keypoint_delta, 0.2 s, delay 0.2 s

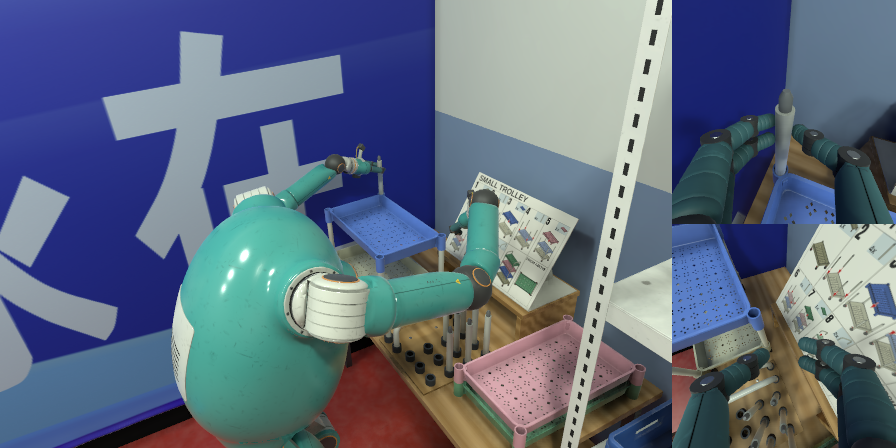R 324 737 1243, 2 73 68, 100 -5 3, 31, tips 0 -25 145, 12 24 147, -12 24 147. L 95 698 1701, 68 38 63, 68 -1 -73, 16, tips 0 17 144, 12 -16 146, -12 -17 145. Base. Camera 1660, -5 48 88, 99 10 0

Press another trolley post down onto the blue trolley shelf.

R500500499504500501495501501t500500500i500500500m500500500 L482494480512498488489498513t500510501i500492501m500493501 B500500500
